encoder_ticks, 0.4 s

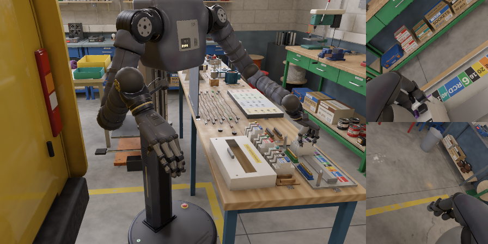R joints 0 25 32 120 38 -95 -12, 427 -437 283, 0 0 -100, 100 0 0, 96, tips 15 -12 123, 21 106 124, 4 106 125, -13 107 122, -28 104 102. L joints 23 33 -40 81 2 -75 84, 549 333 68, 1 0 -100, -66 -75 0, 25, tips 15 -19 124, 15 -71 125, 6 -45 62, -10 -42 56, -22 -42 51. Torso joints 931. Base. Camera 870 -843 664, -62 67 -41, 73 68 0
2053,2338,2414,3415,2477,968,1916,96,15,-12,123,21,106,124,4,106,125,-13,107,122,-28,104,102,2304,2422,1589,2971,2073,1199,3009,25,15,-19,124,15,-71,125,6,-45,62,-10,-42,56,-22,-42,51,931,0,0,2048

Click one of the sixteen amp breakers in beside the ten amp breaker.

2058,2339,2407,3413,2473,966,1920,96,15,-12,123,21,106,124,4,106,125,-13,107,122,-28,104,102,2300,2411,1585,2940,2065,1223,3015,10,16,-36,120,17,-54,121,6,-45,63,-10,-42,57,-22,-42,51,930,0,0,2048
